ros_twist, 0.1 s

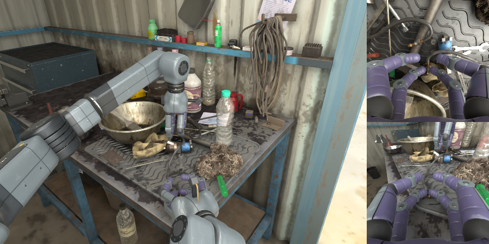R 416 581 34, -25 94 -24, 97 25 -2, 22, tips 22 -20 176, 22 21 176, -22 10 176, -22 -11 176. L 429 853 58, -3 7 -100, -19 -98 -7, 31, tips 22 25 156, 22 -25 156, -22 -14 177, -22 14 177. Camera 404 23 539, 6 88 -47, 100 -8 -4

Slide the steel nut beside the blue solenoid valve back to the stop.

right_twist: {linear: {x: 0.022, y: -0.004, z: -0.008}, angular: {x: 0.00, y: 0.00, z: 0.00}}
right_gripper: {position: 0.022}
right_thumb: {thumb_x: 0.000, thumb_y: 0.000, thumb_z: 0.000}
right_index: {index_x: 0.000, index_y: 0.000, index_z: 0.000}
right_middle: {middle_x: 0.000, middle_y: 0.000, middle_z: 0.000}
right_ring: {ring_x: 0.000, ring_y: 0.000, ring_z: 0.000}
left_twist: {linear: {x: -0.012, y: 0.004, z: 0.001}, angular: {x: 0.06, y: 0.05, z: 0.13}}
left_gripper: {position: 0.031}
left_thumb: {thumb_x: 0.000, thumb_y: 0.000, thumb_z: 0.000}
left_index: {index_x: 0.000, index_y: 0.000, index_z: 0.000}
left_middle: {middle_x: 0.000, middle_y: 0.000, middle_z: 0.000}
left_ring: {ring_x: 0.000, ring_y: 0.000, ring_z: 0.000}
